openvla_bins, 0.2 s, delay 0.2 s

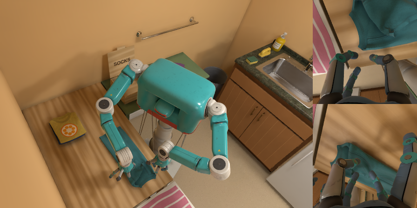R -172 386 1323, -5 59 80, -43 -74 52, 33, tips 0 -23 123, 95 0 109, 0 23 123, -30 0 123. L 13 380 1373, -19 67 72, -91 -39 13, 33, tips 0 23 123, 30 0 123, 0 -24 123, -97 0 107. Base. Camera 1374, 14 -64 -76

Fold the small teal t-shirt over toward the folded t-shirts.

136 137 129 130 123 121 67 128 128 128 128 128 128 128 128 128 128 128 128 124 132 131 123 142 146 67 128 128 128 128 128 128 128 128 128 128 128 128 128 128 128
